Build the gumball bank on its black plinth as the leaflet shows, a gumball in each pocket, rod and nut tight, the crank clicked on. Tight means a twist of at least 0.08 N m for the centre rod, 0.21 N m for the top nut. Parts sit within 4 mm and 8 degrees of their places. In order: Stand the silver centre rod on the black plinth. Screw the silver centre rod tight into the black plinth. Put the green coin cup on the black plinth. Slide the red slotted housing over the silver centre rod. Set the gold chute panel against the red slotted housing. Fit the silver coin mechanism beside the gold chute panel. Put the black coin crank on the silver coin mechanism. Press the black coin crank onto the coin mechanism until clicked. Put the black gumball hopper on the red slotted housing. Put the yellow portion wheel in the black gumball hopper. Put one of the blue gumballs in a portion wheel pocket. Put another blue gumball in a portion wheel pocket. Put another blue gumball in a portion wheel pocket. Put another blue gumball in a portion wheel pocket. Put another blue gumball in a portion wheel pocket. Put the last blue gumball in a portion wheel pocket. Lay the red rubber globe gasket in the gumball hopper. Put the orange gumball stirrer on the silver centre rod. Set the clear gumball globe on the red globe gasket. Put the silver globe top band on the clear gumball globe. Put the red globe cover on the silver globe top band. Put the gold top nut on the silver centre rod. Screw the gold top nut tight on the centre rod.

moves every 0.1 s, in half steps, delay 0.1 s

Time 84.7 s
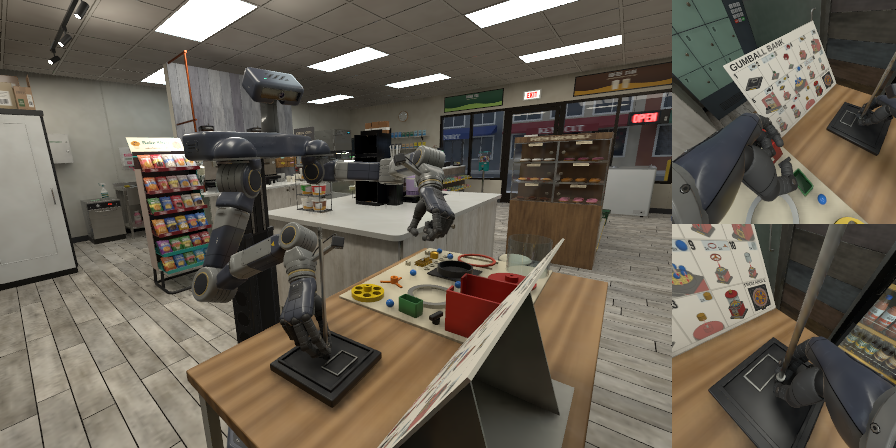C514 R491595387538590480453501412010t515535625i524561626m506560626r490540566l479539559e418585444 L548555430460591489466497594013t517473606i518433607m506456574r490460566l479461560e551520538

R503498508499576501500t502511496i499494498m500492497l500500497e579480448
R504496507499548501500r500500497
R502496504r500500497l501500497
Rt504509498r500500497
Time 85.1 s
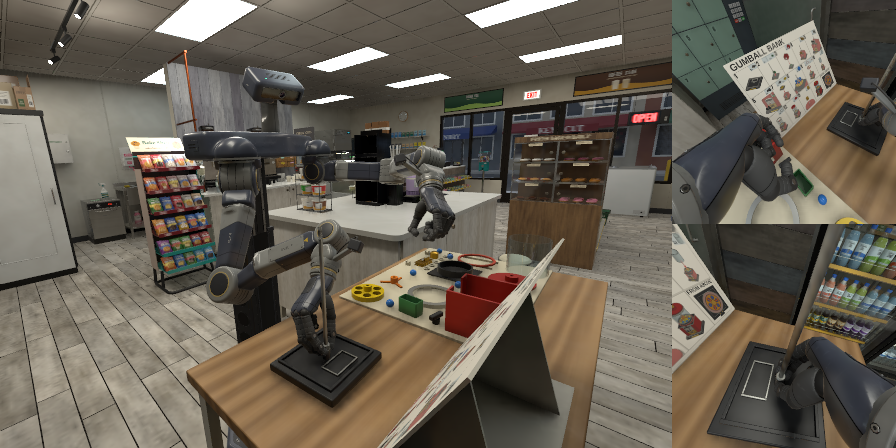C514 R491595387528591468424500435008t513537624i524560625m507559626r490540562l479539556e429582437 L548555430460591489466497594013t517473606i518433607m506456574r490460566l479461560e551520538

R500498503500500500500r500500497l501501498
R500498503r500500497l500500498
Rt504507498i499495498m499494497
R500498503500498500500t501502499i500498499m500498499r500500501l500499500
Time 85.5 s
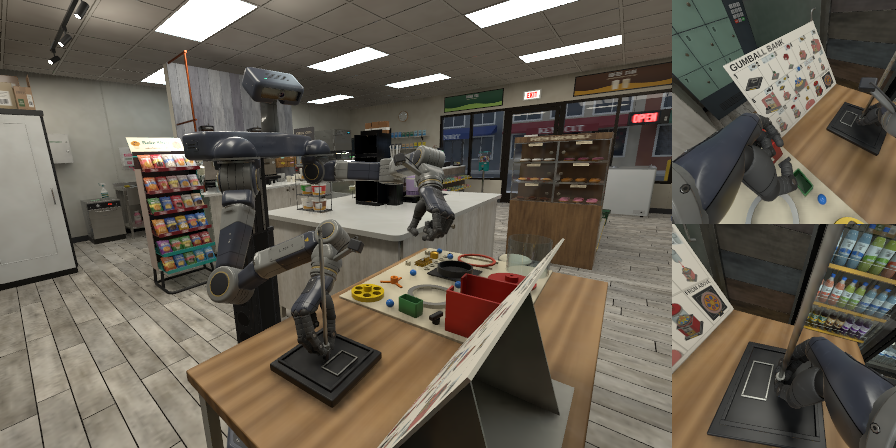C514 R491595387527591468424500435008t513536624i524560625m507559626r491540559l479539553e429582437 L548555430460591489466497594013t517473606i518433607m506456574r490460566l479461560e551520538

R500498503500496500500t500499500i500501500m500501500l500500501
R497498503500494500500t500498500i500502500m500502500
R497498503499488499500t500497500i500503500m500503500
R497498500500468500500t500496500i500504500m500504500
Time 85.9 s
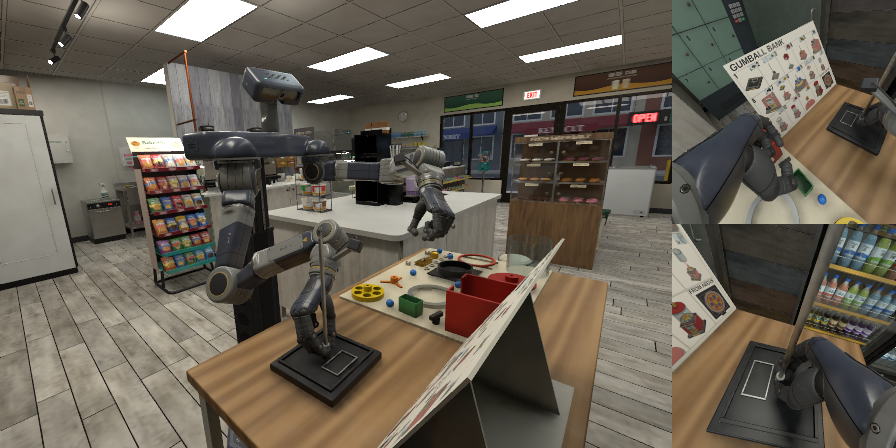C514 R491595387530590469428500430013t513534624i525563625m507561626r491540560l479539554e427583438 L548555430460591489466497594013t517473606i518433607m506456574r490460566l479461560e551520538

R496498499500444500500t501494500i499505500m500506499r500500502l500500502e443512532
R493500496501422499500i499502500
R494498495501408499500m500502500e424508549
R497496494499404499500t501499500i500499500r500500502l500500502e426492524
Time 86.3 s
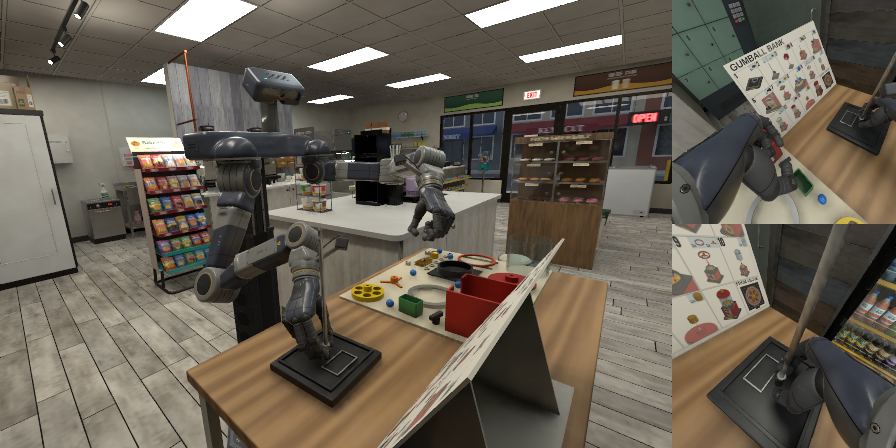C514 R491595387541591491476501403023t514529624i524567625m507567625r491540562l479539556e413585447 L548555430460591489466497594013t517473606i518433607m506456574r490460566l479461560e551520538

R497498494499406499500m500499500
R498500493500408500500r499500502l500500502
R501498493500408500500r499500502l500500502
R500496494500426497500e461446442
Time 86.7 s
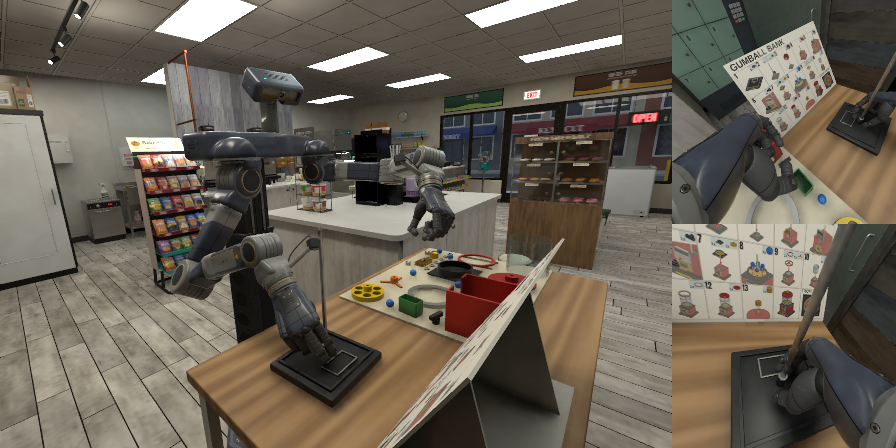C514 R491595386537591519545501411022t515528624i524566625m507566625r490540565l478539559e399577441 L548555430460591489466497594013t517473606i518433607m506456574r490460566l479461560e551520538

R497494497500464497500
R499496501r500500501
hold
hold
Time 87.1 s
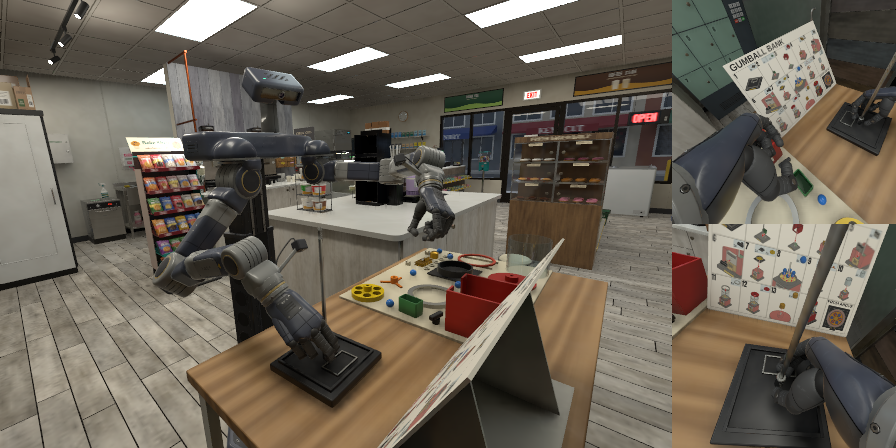C514 R491595386534591525558500419023t515528624i524566625m507566625r490540566l478539559e396574437 L548555430460591489466497594013t517473606i518433607m506456574r490460566l479461560e551520538

Rt500504500i500495500m500495500
R499498501500502500500
R499498501500504500500i500494500m500495500
R499498504500506500500t500503501i500494500m500495500
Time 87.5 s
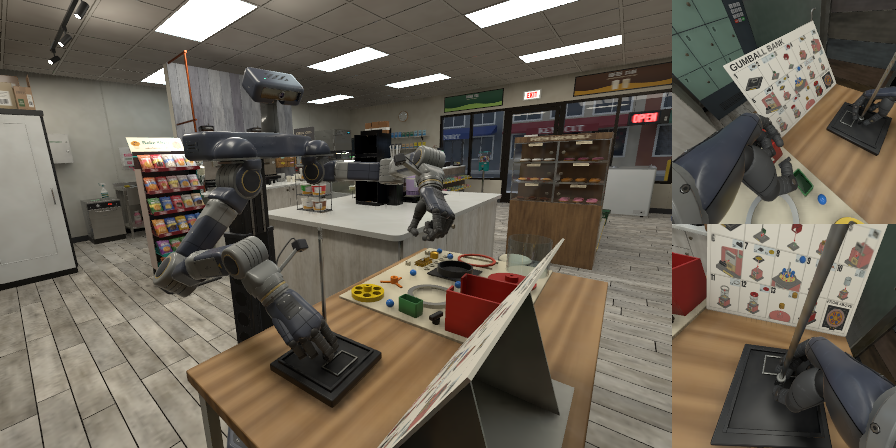C514 R491595386535591524557500418014t515532624i524561626m507561625r490540566l478539559e396574438 L548555430460591489466497594013t517473606i518433607m506456574r490460566l479461560e551520538

Ri500494500m500495500
R499498504500506500500t500504500i500499500m500499500
R497498506500518500500t500506499
R497500509500532500500t501508498i499494498m499495498
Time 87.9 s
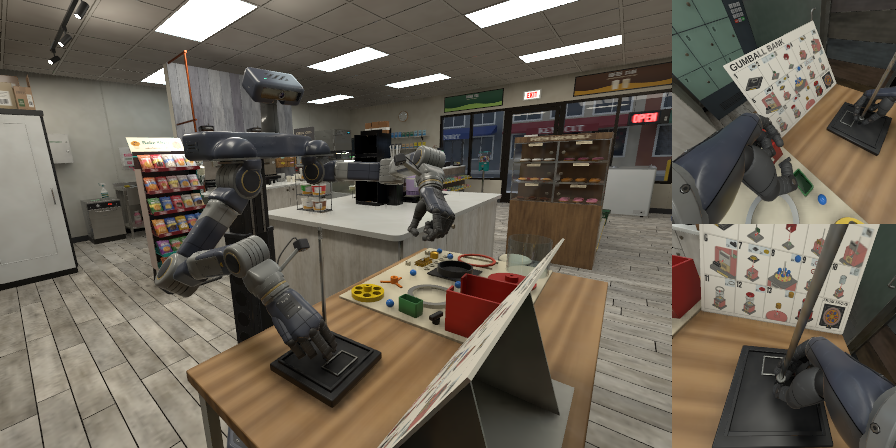C514 R491595386537591522550500414010t515534625i524559626m507560626r490540566l478539559e397575440 L548555430460591489466497594013t517473606i518433607m506456574r490460566l479461560e551520538

R499498507500546500500t502518493i497487495m499489495r500500497l501500498
R499498507500558500500t504527488i496482493m499483492
R497498509500562500500t505529487i496482493m499483491r500500497l501501497e542530528
R497498509500562500500t507528487m498482491r500500497e544522517
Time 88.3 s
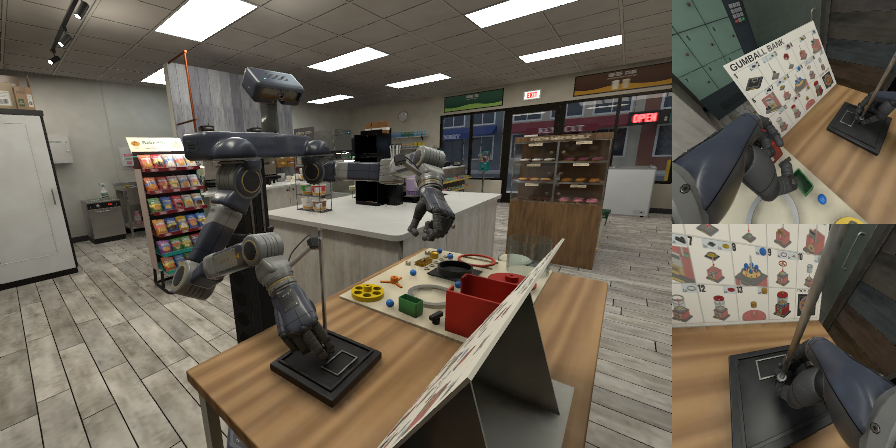C514 R491595386542590505512500401006t511537623i524556626m508560626r490540563l479539557e404583447 L548555430460591489466497594013t517473606i518433607m506456574r490460566l479461560e551520538

R497498509499562501500t509527488m497481490l501501498e550518503
R497498509499564501500t511526488r500500497l500500498e550512487
R499498507500564500500t512526488i496487494l500500498e553502473
R500498506500560500500i495485493m505486493r500501497l500500498
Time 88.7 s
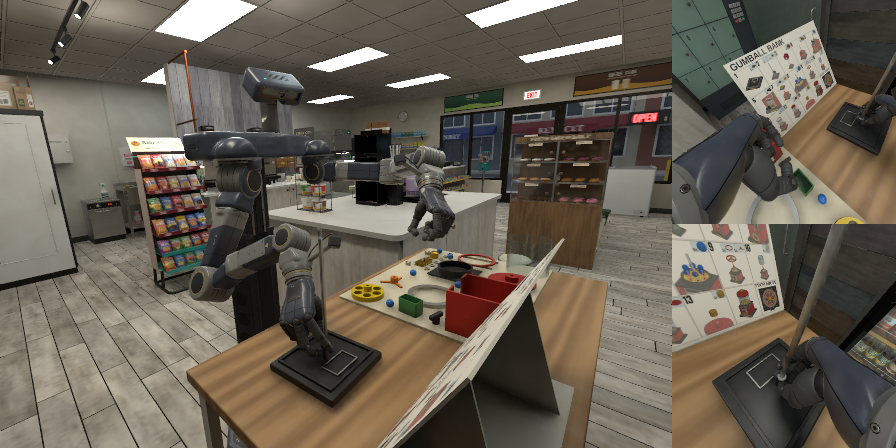C514 R491595387540590485465500406000t509540622i526555626m500555624r490540560l479540554e415585446 L548555430460591489466497594013t517473606i518433607m506456574r490460566l479461560e551520538

R499498504500536500500
R500498503500512497500t513524489i495483492m503485492r500501498l500501498
Rt508524489i495482492m499487493r500501498l500501498
hold
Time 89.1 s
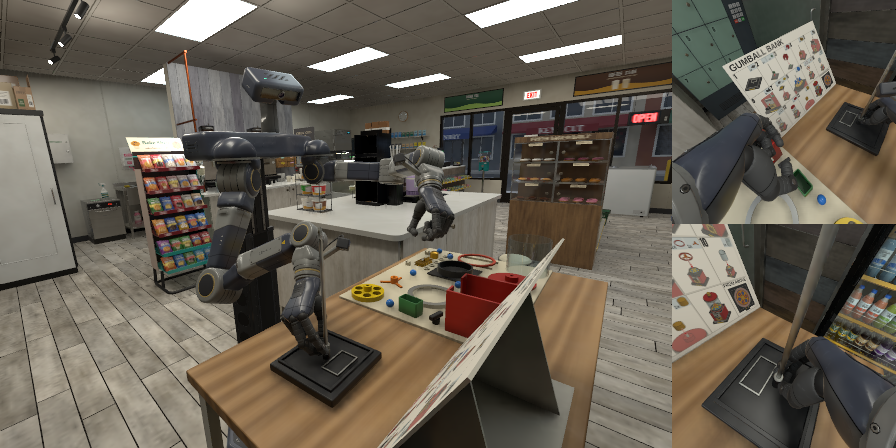C514 R490595387537590478449500414000t510541622i526558626m505551623r490541557l478541552e419585444 L548555430460591489466497594013t517473606i518433607m506456574r490460566l479461560e551520538

Rt507518492i496486494m500496497
Rt503506498i500494498m501500500r500500501
Rt500499500i501499500m500503502l500500501
R504496501t500497501i500501500m500505502
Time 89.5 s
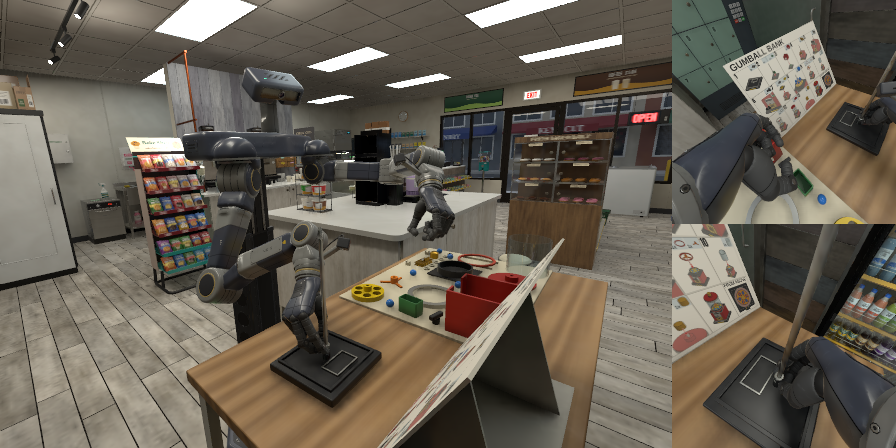C514 R490595387537591478449500414001t509540622i526560627m505552623r490541557l478541552e419585444 L548555430460591489466497594013t517473606i518433607m506456574r490460566l479461560e551520538

Rt500496500i500501499m500506501
Rt501496500i500502499m500507501
Rt503488501i500510499m501516502r500500502l501498503
Rt504489502i500510499m501519503l500499503
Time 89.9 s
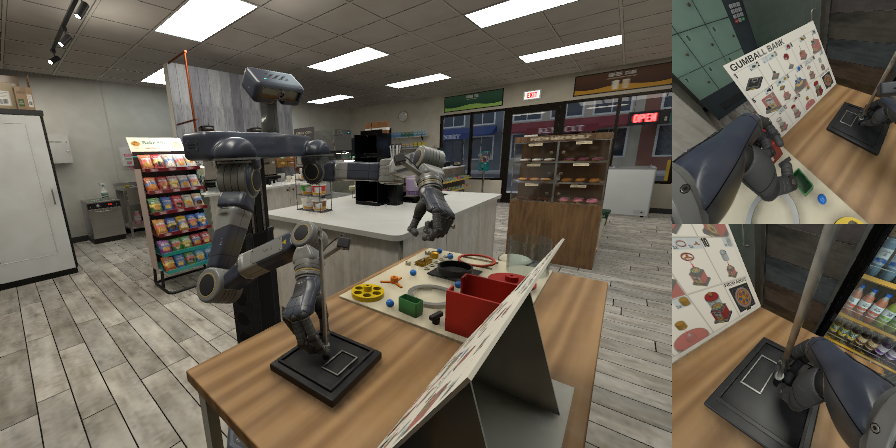C514 R490595387537591479449500414012t510534623i526565626m505557622r490541558l478540553e419585444 L548555430460591489466497594013t517473606i518433607m506456574r490460566l479461560e551520538

Rt504492501i498505499m502519503r500499506l500500503
Rt503497501i498500500m501503501l500500503
R496496504i498498500m500497500r500499505l500500503
R488486510t501499501m500495500r500500502
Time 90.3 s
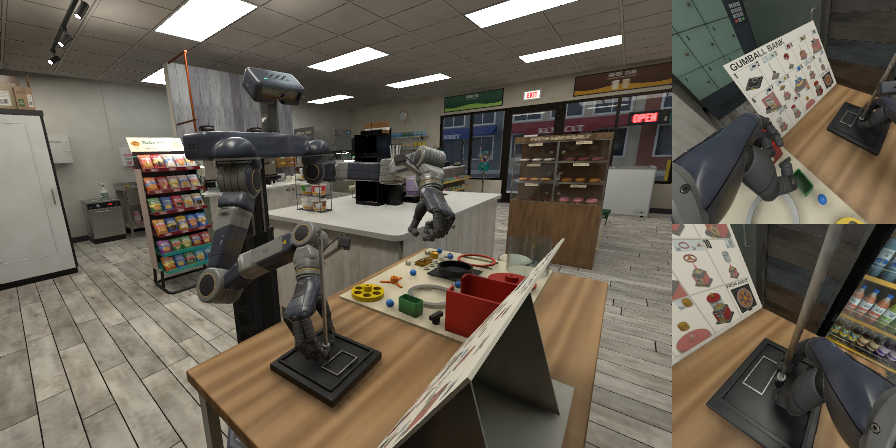C514 R491595387537590479450500413029t514526624i524569625m506571625r490540564l478540557e419585444 L548555430460591489466497594013t517473606i518433607m506456574r490460566l479461560e551520538

R478476515r500500502l501500501
R474474516l501499502
R477476516l501500501e491496497
R486484512l500500501e494496492
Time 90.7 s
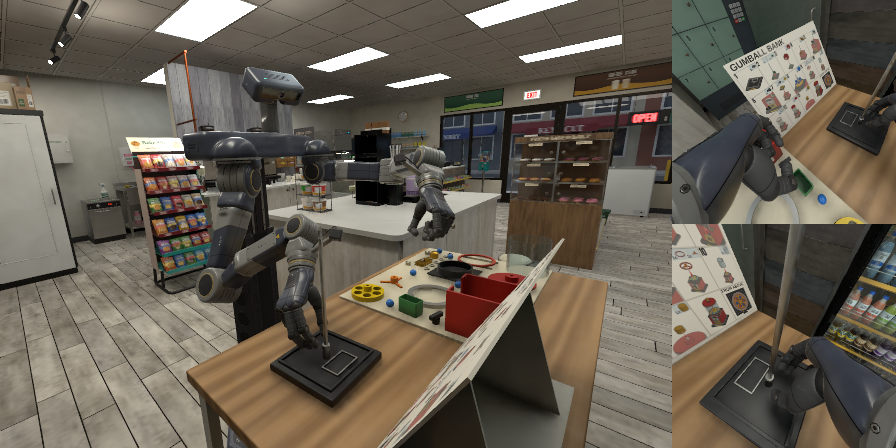C514 R486589390537590479450500413028t515525625i524569625m506569625r490540566l479539559e417585445 L548555430460591489466497594013t517473606i518433607m506456574r490460566l479461560e551520538

Re500498494
hold
hold
R492496526t500492500i500507500m500508500 L512488514
R486492553500498503500t500484500i500516500m500516500 L528478526
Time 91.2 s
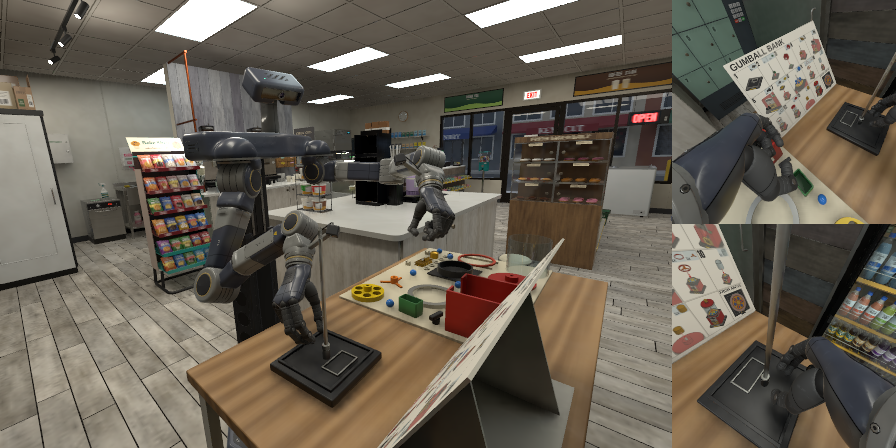C514 R485589391537590479450500413029t515525625i524569625m506569625r490540566l478540560e416586446 L548555430460591489466497594013t517473606i518433607m506456574r490460566l479461560e551520538

R489482580500492506500t500480500i500520500m500520500 L545466537
R496472592500482508500e502506515 L555460543
R515460577498468514500e513488466 L560456547
R537450554497456521500e543484445 L557458545
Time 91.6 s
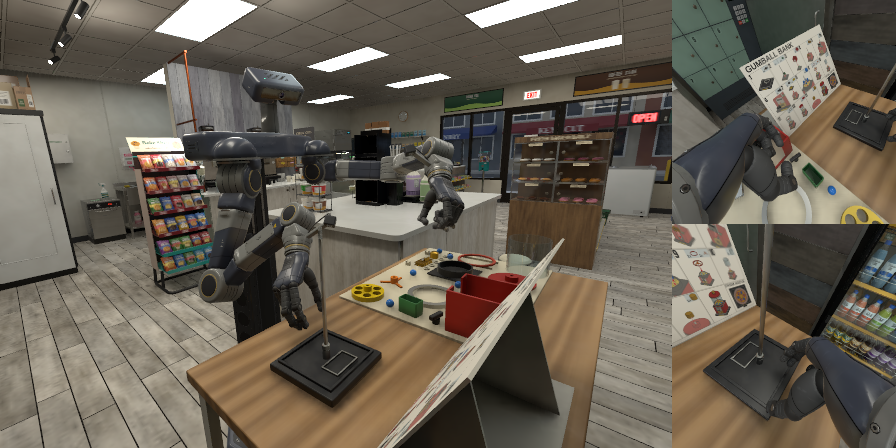C514 R484584408535592482459498409069t515505625i524590625m506590626r490540566l478540560e417587448 L559547438460591488466497594013t517473606i518433607m506456574r490460566l479461560e553517544

R553448528497450521500e577492468 L545468534
R560450509498450520500e590500491 L533478526
R567458505496450519500e580488476 L518484516
R581464510496448516500e562468451 L503492508
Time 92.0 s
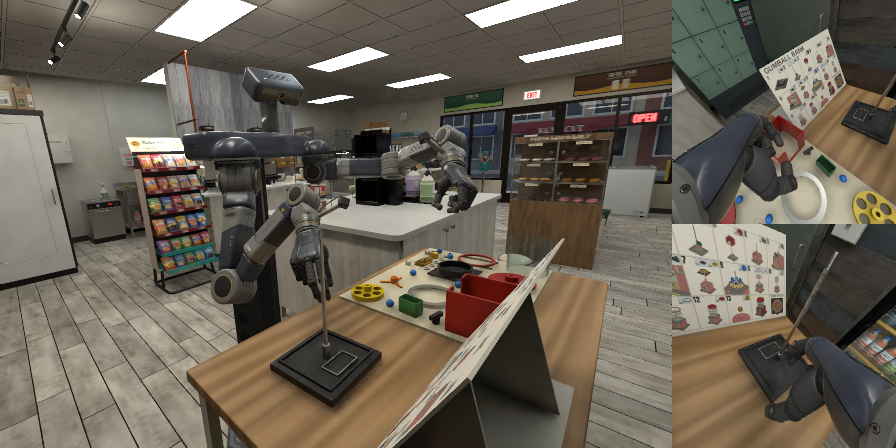C514 R495573413524596491496491400072t515504625i524590625m506590625r490540566l478540560e435585442 L569541445460591488466497594013t517473606i518433607m506456574r490460566l479461560e553514546

R590478518498448514500
R594498525500450511500
R596516532502456510500
R593530538503462508500
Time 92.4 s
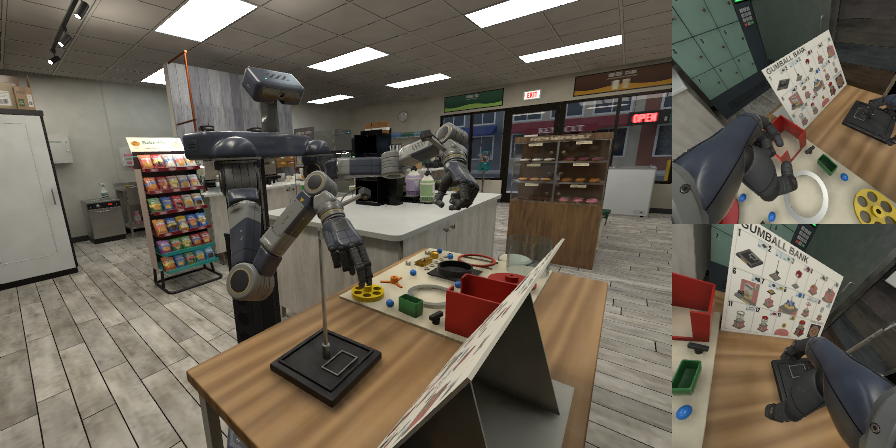C514 R515571418516599498535492407072t515504625i524590625m506590625r490540566l478540560e446578434 L569541445460591489466497594013t517473606i518433607m506456574r490460566l479461560e553514546

R591536541504464507500
R586538539504466507500
R575534534504472504500e531484493
R558528526503480503500
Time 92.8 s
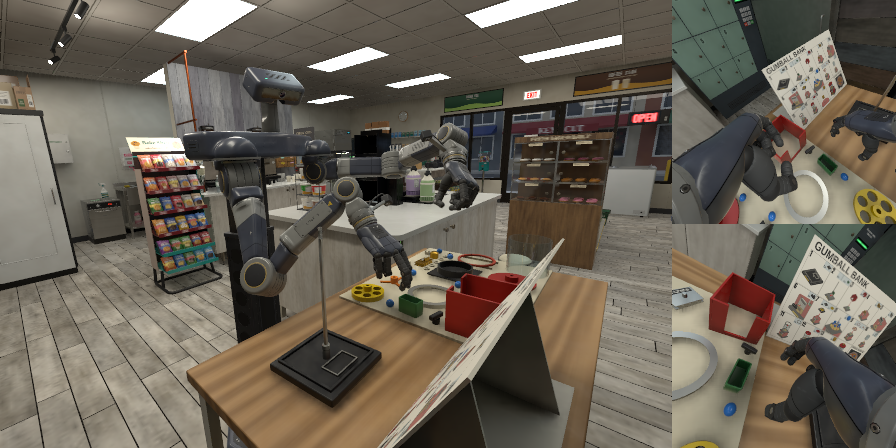C514 R535579427508600504559498419072t515504625i524590625m506590625r490540566l478540560e454575433 L569541445460591489466497594013t517473606i518433607m506456574r490460566l479461560e553514546

R533518517501488501500
hold
R499500501
hold
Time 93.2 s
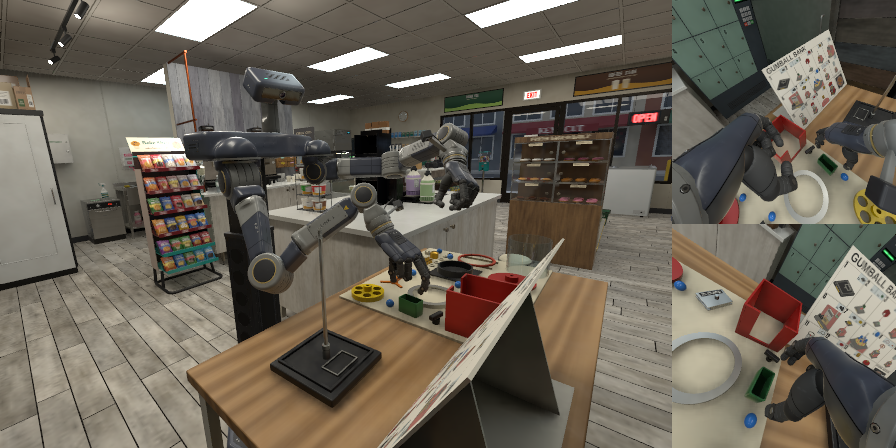C514 R541582430507600506565500424072t515504625i524590625m506590625r490540566l478540560e456574433 L569541445460591489466497594013t517473606i518433607m506456574r490460566l479461560e553514546

hold
hold
hold
R499500499 L499500501
L497500500
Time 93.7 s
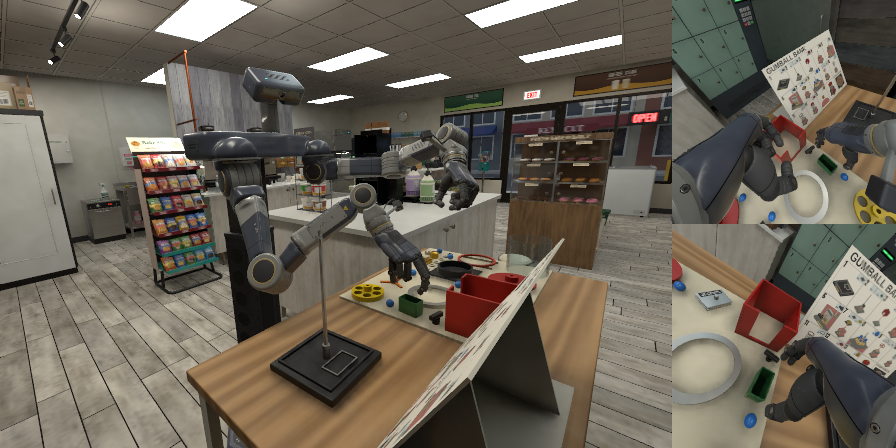C514 R541582429507600506565500424072t515504625i524590625m506590625r490540566l478540560e456574433 L569541445460591489466497594013t517473606i518433607m506456574r490460566l479461560e553514546

hold
hold
R504514507
R508532512
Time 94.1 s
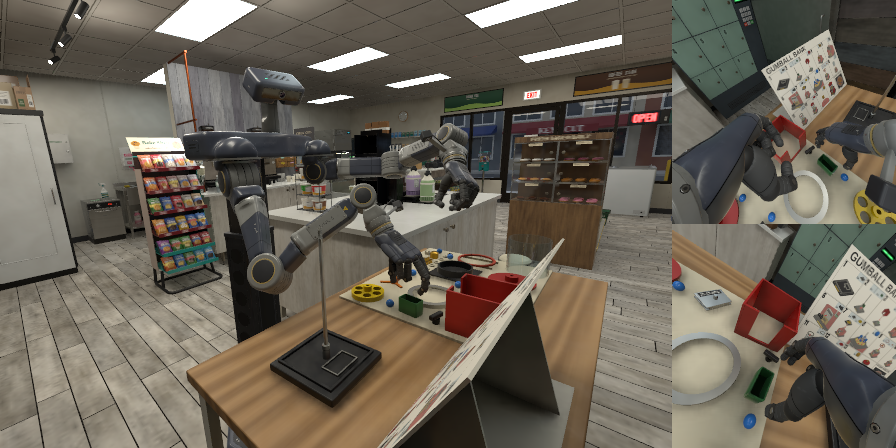C514 R542583429507600506565500424072t515504625i524590625m506590625r490540566l478540560e456574433 L569541445460591489466497594013t517473606i518433607m506456574r490460566l479461560e553514546

R509542514
R508544512500498500500
R504542507
R500534503500500500500
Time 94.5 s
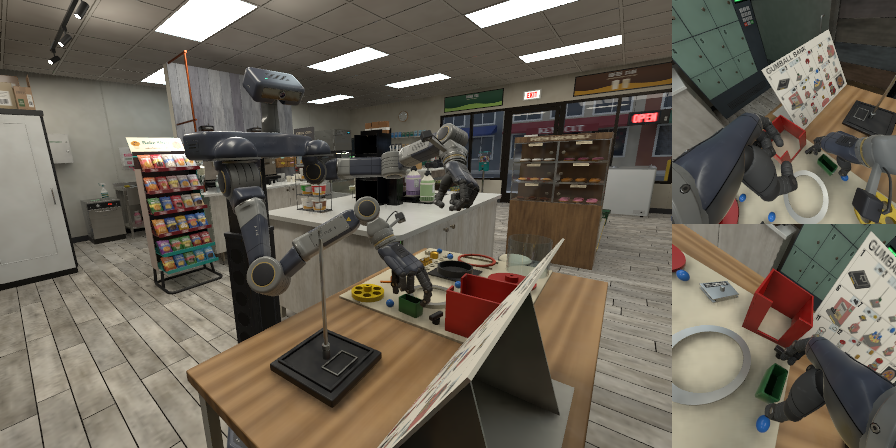C514 R544593432506600506565500424072t515504625i524590625m506590625r490540566l478540560e453578437 L569541445460591489466497594013t517473606i518433607m506456574r490460566l479461560e553514546

R499518501
hold
hold
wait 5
Rt500503500i500495500m500495500
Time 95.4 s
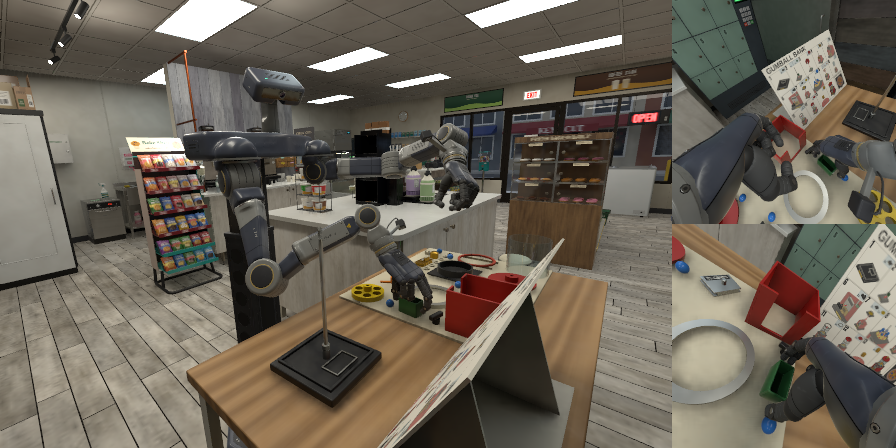C514 R544595432507600506565500424072t515504625i524590625m506590625r490540566l478540560e452579438 L569541445460591489466497594013t517473606i518433607m506456574r490460566l479461560e553514546

hold
Ri500495500m500495500
Rt500502500i500495500m500495500
Rt500503500i500495500m500495500
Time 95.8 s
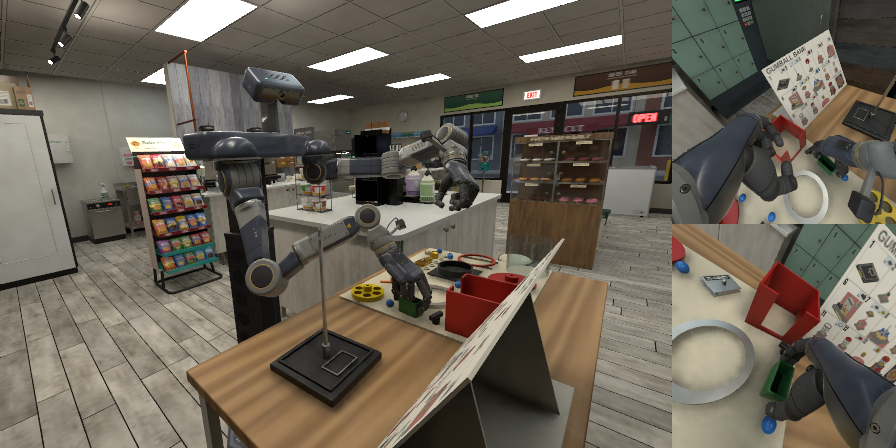C514 R544595432507600506565500424063t515506625i524584625m506584626r490540566l478540560e452579438 L569541445460591489466497594013t517473606i518433607m506456574r490460566l479461560e553514546

Ri500495500m500495500
Rt500503500i500495500m500495500
Rt500503500i500495500m500495500
Ri500495500m500495500
